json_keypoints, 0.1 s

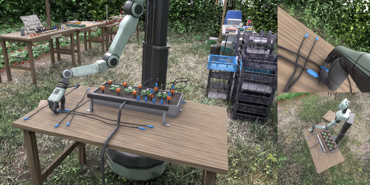R 697 159 757, 4 4 -100, 76 65 6, 0, tips 23 42 128, 25 67 130, 8 53 78, -13 50 71. Base. Camera 903 1667 1507, -43 -82 -38, -89 46 3
{"arm": {"points": [692.4, 153.8, 877.0, 689.4, 152.3, 756.6, 704.7, 165.3, 757.7], "thumb": [22.6, 41.8, 128.0], "index": [25.1, 67.0, 130.3], "middle": [7.8, 52.9, 78.5], "ring": [-13.4, 49.5, 70.7]}, "base": [0.0, 0.0, 0.000]}

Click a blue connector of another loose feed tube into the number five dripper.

{"arm": {"points": [692.5, 153.8, 880.8, 689.4, 152.3, 760.5, 704.8, 165.4, 761.6], "thumb": [23.6, 48.8, 125.0], "index": [26.1, 58.5, 126.3], "middle": [7.8, 53.4, 76.8], "ring": [-13.4, 50.2, 68.7]}, "base": [0.0, 0.0, -0.001]}
